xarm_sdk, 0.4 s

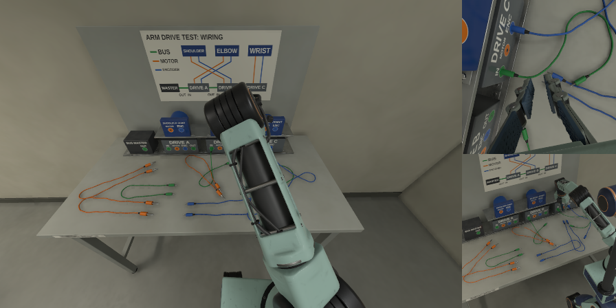R 651 29 111, 15 -24 -96, -84 -55 0, 22. Base. Camera 4 138 664, 74 3 -67, 4 -100 0
arm.set_servo_cartesian([651.3, 29.4, 110.6, 179.9, -16.4, -56.8])
arm.set_gripper_position(133)
base.move(0.0, 0.0, 0.0)

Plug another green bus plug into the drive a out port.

arm.set_servo_cartesian([651.4, 25.4, 100.6, 179.9, -16.8, -56.7])
